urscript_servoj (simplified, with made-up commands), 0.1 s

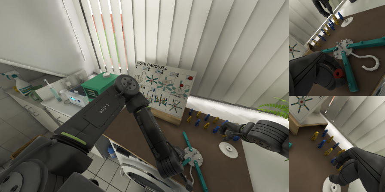R joints 88 62 -97 118 53 -62 62, 521 -221 123, 0 0 -100, 100 9 0, 22, tips 12 22 105, 20 57 105, 6 56 105, -8 34 55, -17 33 50. L joints 95 8 -124 129 34 -75 119, 352 -38 34, 0 0 -100, -94 34 0, 20, tips 13 -23 104, 21 -54 105, 5 -56 105, -8 -36 47, -18 -34 43. Torso joints 780. Base. Head 24 38. Camera 133 34 573, 72 32 -62, 41 -91 0
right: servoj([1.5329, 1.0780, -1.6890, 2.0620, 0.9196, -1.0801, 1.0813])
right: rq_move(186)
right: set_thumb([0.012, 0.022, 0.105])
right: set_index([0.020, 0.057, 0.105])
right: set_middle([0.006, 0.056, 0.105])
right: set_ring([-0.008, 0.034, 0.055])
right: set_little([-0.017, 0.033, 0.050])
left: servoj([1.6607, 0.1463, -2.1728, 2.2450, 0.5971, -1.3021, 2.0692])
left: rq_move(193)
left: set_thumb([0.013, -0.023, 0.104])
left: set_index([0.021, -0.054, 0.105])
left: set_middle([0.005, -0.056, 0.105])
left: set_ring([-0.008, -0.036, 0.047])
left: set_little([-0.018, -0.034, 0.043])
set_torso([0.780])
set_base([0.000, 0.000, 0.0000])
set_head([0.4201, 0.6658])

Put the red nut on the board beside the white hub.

right: set_thumb([0.013, 0.022, 0.105])
right: set_index([0.020, 0.056, 0.105])
right: set_ring([-0.008, 0.034, 0.056])
left: servoj([1.6494, 0.1541, -2.1781, 2.2490, 0.5745, -1.2970, 2.0801])
left: rq_move(239)
left: set_thumb([0.014, -0.037, 0.100])
left: set_index([0.019, -0.047, 0.103])
left: set_middle([0.005, -0.049, 0.102])
left: set_ring([-0.008, -0.035, 0.048])
